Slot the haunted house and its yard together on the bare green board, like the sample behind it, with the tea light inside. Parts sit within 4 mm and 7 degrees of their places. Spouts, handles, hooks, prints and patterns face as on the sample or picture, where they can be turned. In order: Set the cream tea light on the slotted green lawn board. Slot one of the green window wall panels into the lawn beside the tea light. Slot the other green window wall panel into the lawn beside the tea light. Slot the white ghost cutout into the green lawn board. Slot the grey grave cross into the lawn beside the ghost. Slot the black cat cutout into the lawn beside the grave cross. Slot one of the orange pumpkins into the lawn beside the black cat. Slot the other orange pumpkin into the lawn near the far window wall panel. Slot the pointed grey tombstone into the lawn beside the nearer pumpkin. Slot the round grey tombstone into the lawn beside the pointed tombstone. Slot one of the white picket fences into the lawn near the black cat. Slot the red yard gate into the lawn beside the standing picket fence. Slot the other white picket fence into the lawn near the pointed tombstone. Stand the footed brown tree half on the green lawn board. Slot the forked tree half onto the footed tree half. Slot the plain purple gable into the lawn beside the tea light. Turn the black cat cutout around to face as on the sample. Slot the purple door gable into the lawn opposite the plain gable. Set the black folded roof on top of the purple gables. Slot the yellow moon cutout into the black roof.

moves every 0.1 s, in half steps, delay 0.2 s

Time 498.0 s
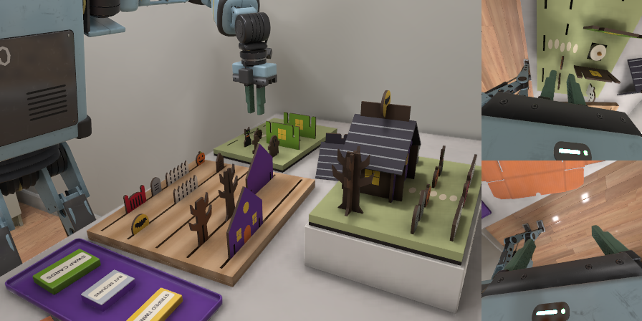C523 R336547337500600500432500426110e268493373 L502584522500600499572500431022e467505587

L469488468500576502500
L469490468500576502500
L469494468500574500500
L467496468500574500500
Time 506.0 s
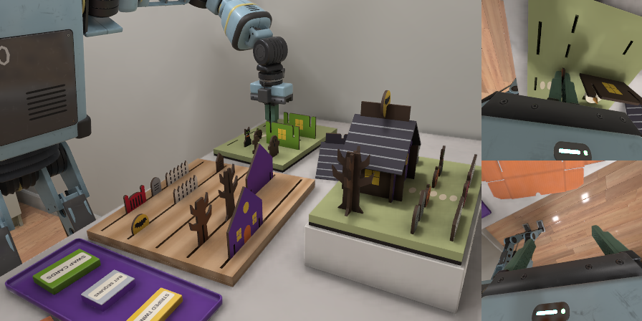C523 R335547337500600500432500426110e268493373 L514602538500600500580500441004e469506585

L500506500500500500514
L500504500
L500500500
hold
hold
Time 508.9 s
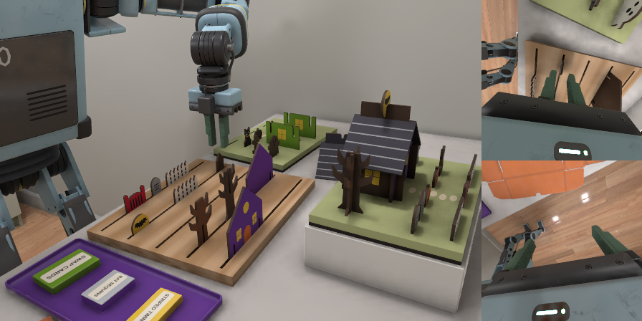C523 R336547337500600500432500426110e268493374 L479590478500600500587500451022e490517552

hold
L500518500
L500538500498502502500
L500544500
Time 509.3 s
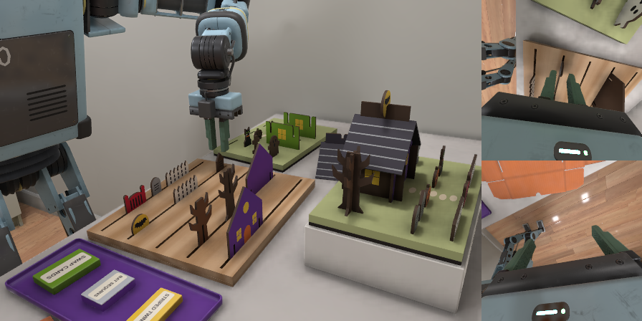C523 R336547337500600500432500426110e268493374 L479592477500600500587500451022e490518552

L500536500
L500522500
hold
hold
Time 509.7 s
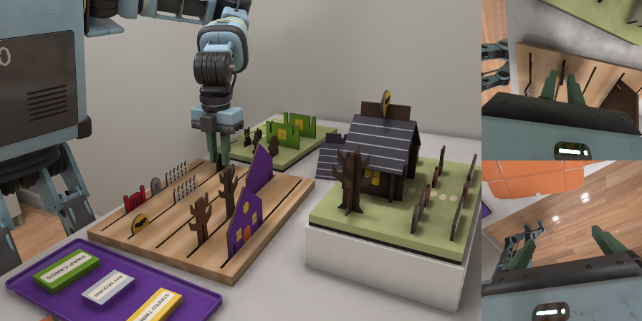C523 R336547337500600500432500426110e268493374 L479600477499600499587500450022e490522551

L500500500500500500478
hold
hold
hold
hold
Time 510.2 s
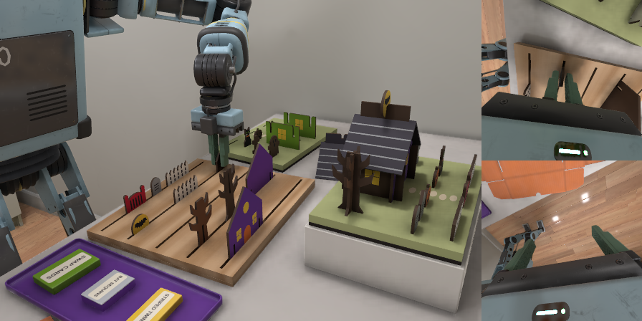C523 R336547337500600500432500426110e268493374 L479601477499600499587500450014e490522551

hold
L500476500
L502450504
L515434526
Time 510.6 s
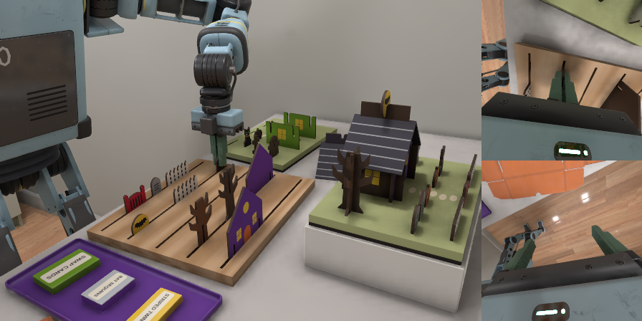C523 R336547337500600500432500426110e268493374 L479600478499600499587501450004e490522551

L530430554500502500500
L542440575500504500500
L551458588500504500500
L554472595502504500500
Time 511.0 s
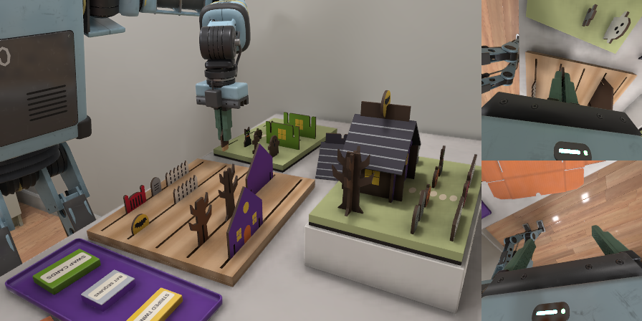C523 R336547337500600500432500426110e268493373 L484586485499600499586500449004e487516559

L556480595502504500500
L558490597500504500500
L558496597500506500500
L558502597
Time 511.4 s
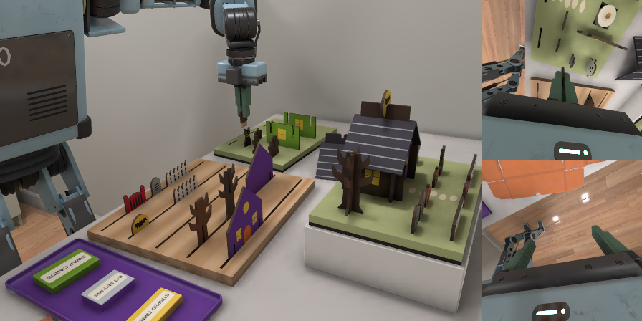C523 R336547337500600500432500426110e268493374 L496580506499600499585500447004e477509577

L556506597502504500500
L556512597500506498500e466494530
L556518595500506498500
L551526586500504500500
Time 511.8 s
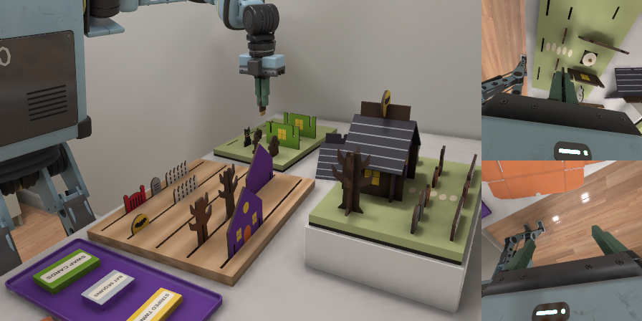C523 R336547337500600500432500426110e268493374 L509581527499600499583501444004e467504587

L542534575502504500500
L530536552
L517538530
L509534513
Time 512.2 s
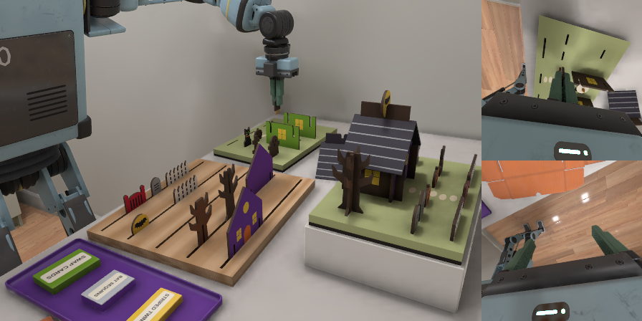C523 R336547337500600500432500426110e268493374 L519587545499600499581500441004e463504590

L504528504
L500522500
L498516500
L500508500
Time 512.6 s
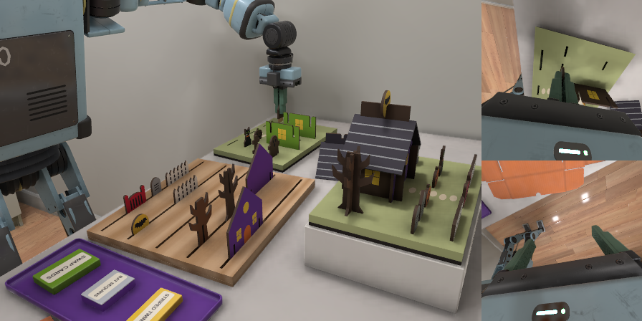C523 R336547337500600500432500426110e268493373 L521594548499600500581500441004e465504589

L500502500500502500500
hold
L500500498500500500500
hold
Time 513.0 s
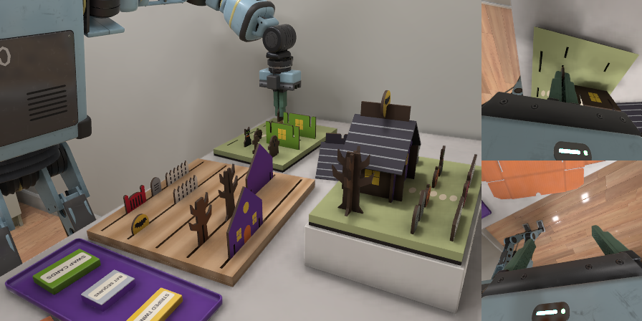C523 R336547337500600500432500426110e268493373 L521596548499600500580500440004e466505588

L500500500
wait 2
L500508500
L502516498
L502520498
L500520500
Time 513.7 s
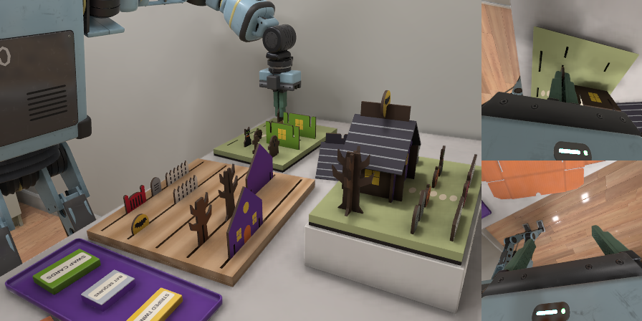C523 R336547337500600500432500426110e268493373 L521596548499600500580500440004e466505588

L500520500498500500500
L500522500
L500518500
hold
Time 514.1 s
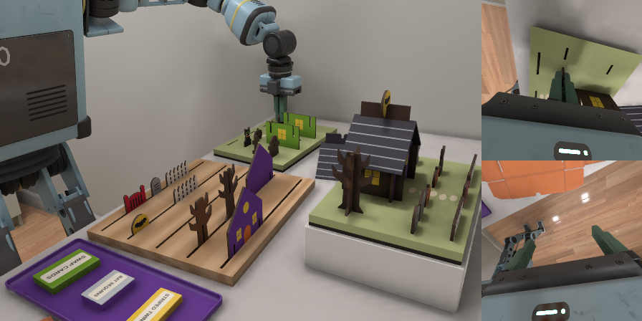C523 R335547337500600500432500426110e268493373 L521600547499600499580500440004e467506587

hold
L500506500500500500514
L500502500
hold
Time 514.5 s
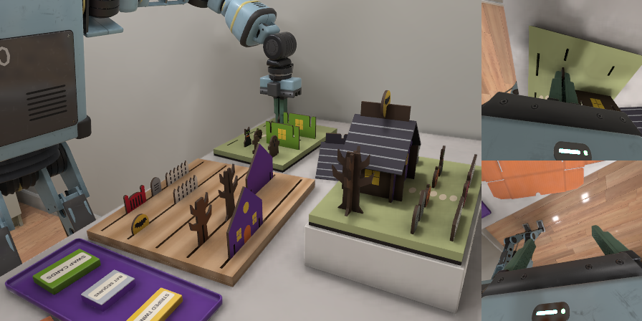C523 R335547337500600500432500426110e268493373 L521601547499600499580500440004e468506586

hold
hold
hold
hold
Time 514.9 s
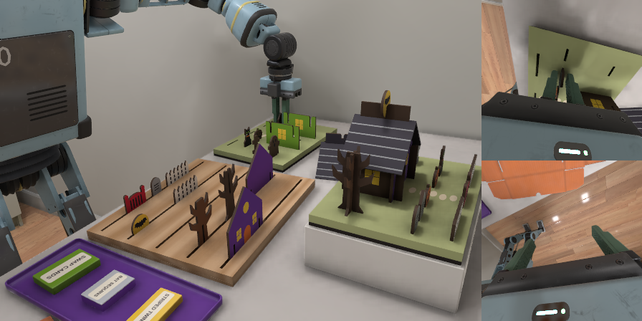C523 R336547337500600500432500426110e268493374 L521601547499600499580500440018e468506586

L500478500
L498456498500502500500
L490438485500512500500
L475430469500528500504
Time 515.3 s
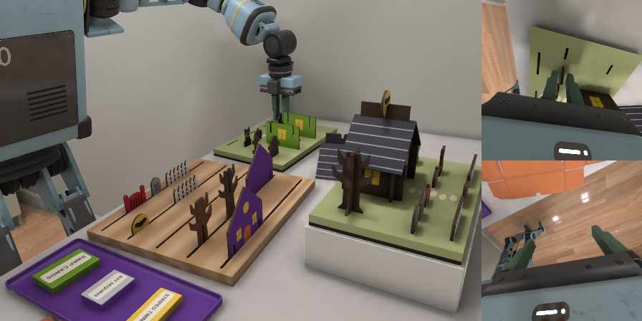C523 R336547337500600500432500426110e268493374 L521598547499600499580500440018e467505587

L460442447500548500500e487498511
L446462428502564500500e498504502
L441474419502570500500e509504493
L439482419500572502500e515504488
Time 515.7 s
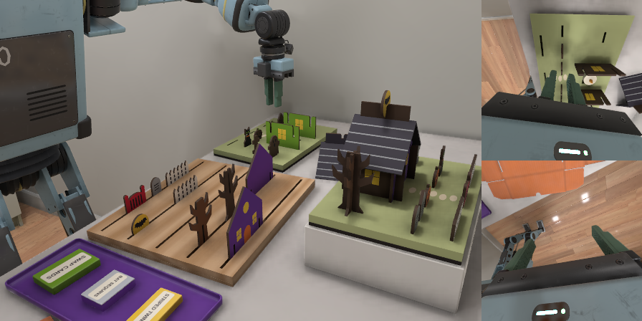C523 R336547337500600500432500426110e268493373 L514585539499600499561500421022e463503590

L437486418500574502500
L437488416500574500500
L437492416500572500500
L437494418500572502500
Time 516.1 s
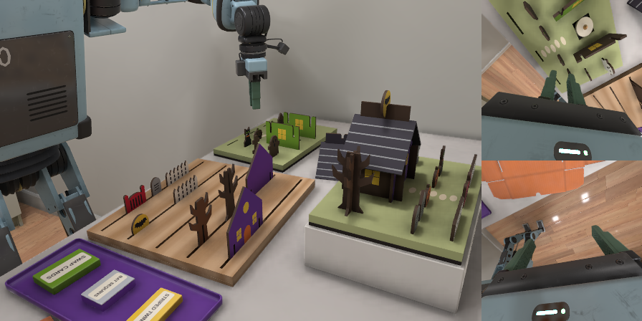C523 R336547337500600500432500426110e268493373 L502581523499600500516500401022e466504588

L439494419500572502500
L439496417500572500500
L439498417500572500500e552518431
L437500418500572502500
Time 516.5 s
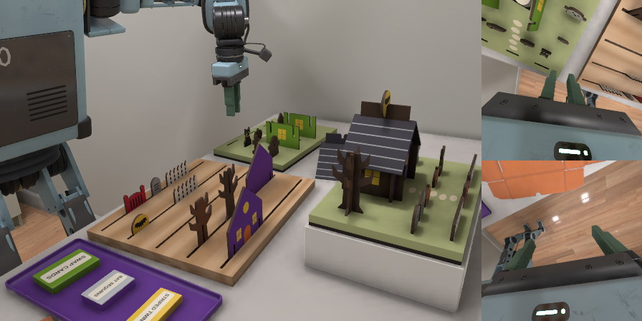C523 R336547337500600500432500426110e268493373 L486579503499600501455500411022e475508579

L439500417500572500500
L437504418500574500500
L437506418498572502500e540520398
L437508418500572502500e534518391
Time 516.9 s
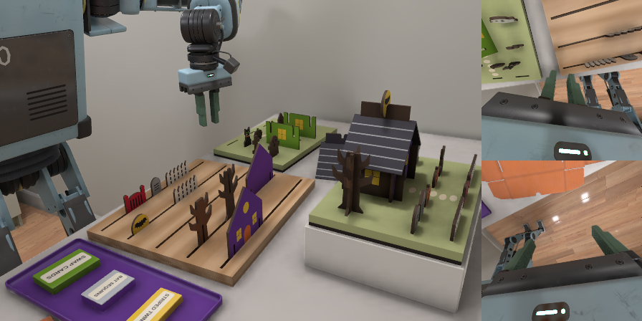C523 R336547337500600500432500426110e268493373 L473579485500600501414501449022e486513562

L437508416500572500500e525520384
L437512416498572500500e515520383
L438522421500572500500e507520386
L442528425500568500500e498522393
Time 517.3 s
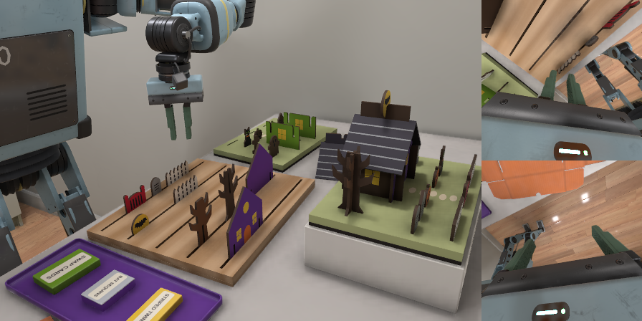C523 R336547337500600500432500426110e268493374 L458580467500600501400500503022e494517538

L456536445498550502500
L474544467500530502500
L490540485500512500500
L498530496
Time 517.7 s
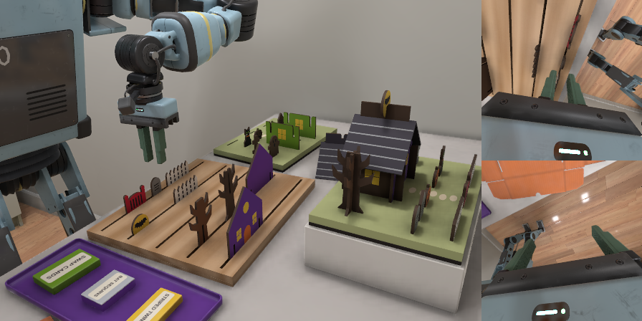C523 R336547336500600500432500426110e268493373 L447588453500600501411499545022e494522515

L500516502498500500500
hold
L500500500
hold
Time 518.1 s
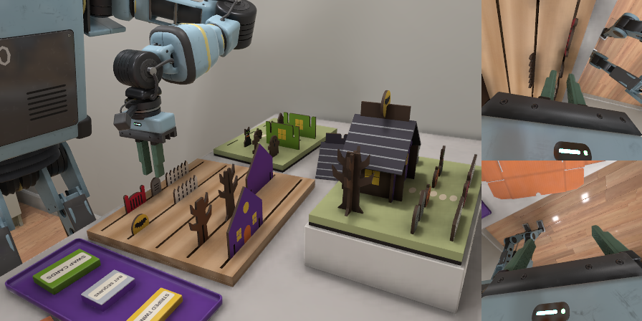C523 R336547337500600500432500426110e268493373 L447593452500600500412500548022e492526512

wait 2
L500518502
L502534502
L502538500
L500534500
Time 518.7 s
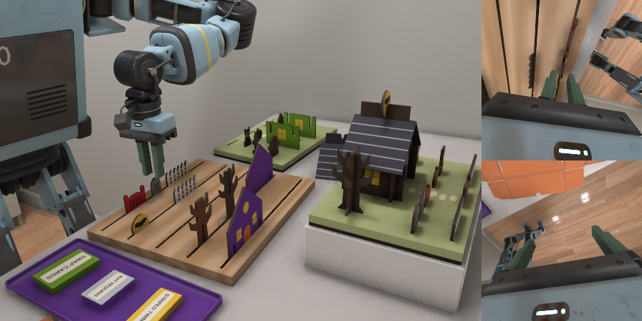C523 R336547337500600500432500426110e268493373 L447594452500600500412500548022e492527513

L500520500
L500506500
hold
L500500500502500500478
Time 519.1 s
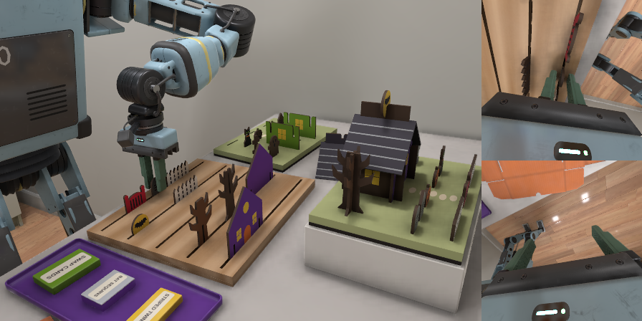C523 R336547337500600500432500426110e268493373 L447601452500600500412500548022e491530513

hold
hold
hold
hold
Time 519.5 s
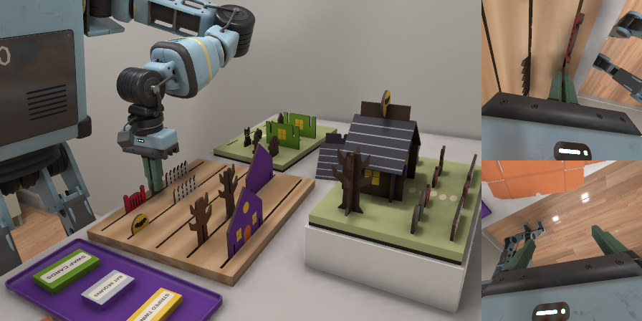C523 R336547337500600500432500426110e268493373 L447601452500600501412499548004e491530513

hold
L500478500
L502454502500498500500
L512432515500486500500e514460522
L525422533500472500500e517452544
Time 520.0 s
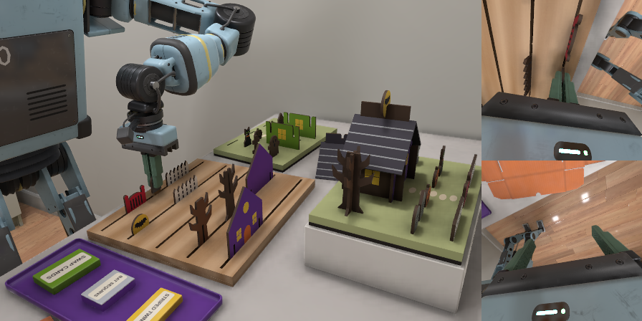C523 R336547337500600500432500426110e268493373 L447598452500600501412499548004e491529513

L542432555500456500500e514458576
L554452572500442500500e507468603
L561464581500434500500e495470616
L563472584502430500500
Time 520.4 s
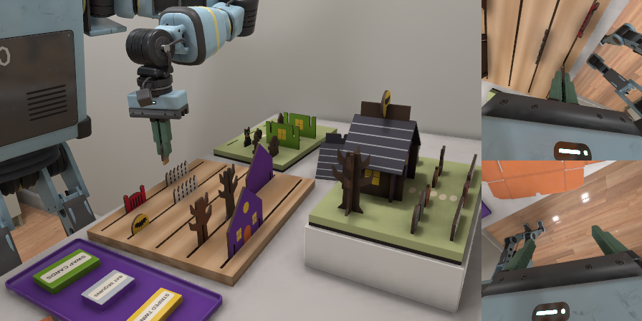C523 R336547337500600500432500426110e268493373 L454583461500600500403500524004e494521523

L565478584502430500500
L565484586500430500500
L565486588500430500500
L565488588500430500500
